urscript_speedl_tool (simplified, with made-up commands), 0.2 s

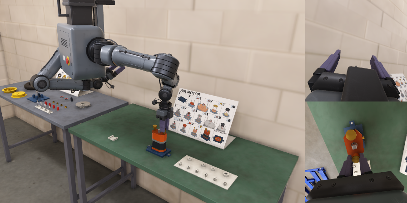R 77 634 1271, 0 100 -1, 63 1 78, 23. L -223 394 1770, 73 -51 45, 52 0 -85, 94. Base. Camera 1640, 1 35 94, 100 -2 0

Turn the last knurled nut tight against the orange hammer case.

right: speedl(in_tool([0.001, 0.001, 0.000, 0.01, 0.01, 2.23]), a=5)
right: rq_move(254)
left: speedl(in_tool([0.000, 0.000, 0.000, 0.00, 0.00, 0.00]), a=5)
left: rq_move(0)
set_base([0.000, 0.000, 0.00])
